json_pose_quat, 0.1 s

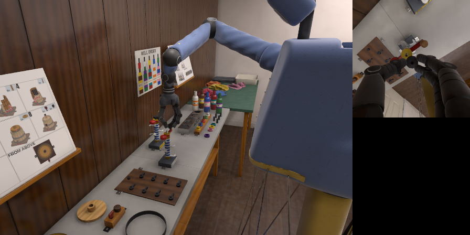R 634 2 250, 0 0 -100, -50 -87 0, 21, tips 0 -23 176, 15 22 178, -15 20 178. Base. Camera 10 971 736, 48 -80 -36, -86 -51 -1
{"arm": {"position": [0.634, 0.002, 0.250], "rotation": [0.002, 0.967, -0.256, 0.001], "gripper": 0.021, "thumb": [0.000, -0.023, 0.176], "index": [0.015, 0.022, 0.178], "middle": [-0.015, 0.020, 0.178]}, "base": [0.000, 0.000, 0.000]}

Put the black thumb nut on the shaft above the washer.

{"arm": {"position": [0.637, 0.004, 0.249], "rotation": [0.003, 0.967, -0.256, 0.003], "gripper": 0.006, "thumb": [0.000, -0.014, 0.173], "index": [0.015, 0.013, 0.175], "middle": [-0.015, 0.014, 0.176]}}
